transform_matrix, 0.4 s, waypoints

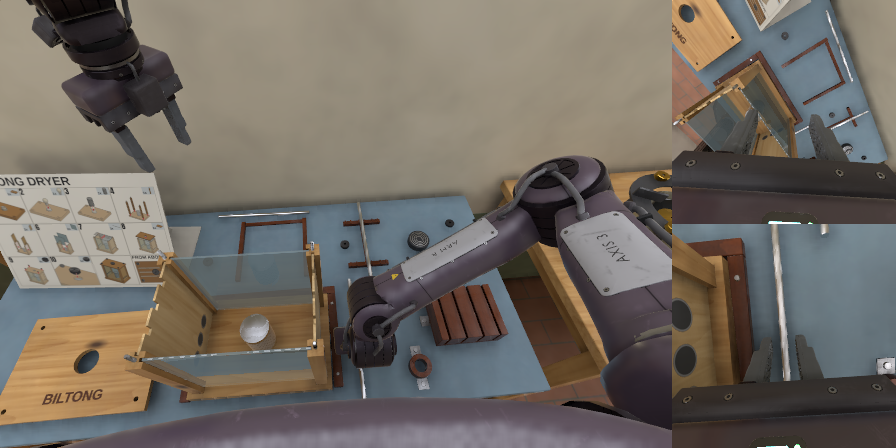R 324 -67 39, 34 1 -94, 2 -100 0, 26. L 495 224 444, 0 0 -100, 82 -57 0, 59. Base. Head -4 54. Camera 128 -4 741, 58 -4 -81, -7 -100 0
right matrix: 0.939 0.024 0.344 0.324 0.022 -1.000 0.009 -0.067 0.345 -0.001 -0.939 0.039; gripper: 0.026
left matrix: 0.569 0.822 0.001 0.495 0.822 -0.569 -0.001 0.224 -0.001 0.002 -1.000 0.444; gripper: 0.059
base: 0.000 0.000 0.000
head: -0.068 0.942

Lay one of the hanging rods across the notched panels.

right matrix: 0.942 0.024 0.335 0.332 0.023 -1.000 0.008 -0.066 0.335 0.000 -0.942 0.015
left matrix: 0.569 0.822 0.000 0.495 0.822 -0.569 -0.001 0.224 -0.001 0.001 -1.000 0.444
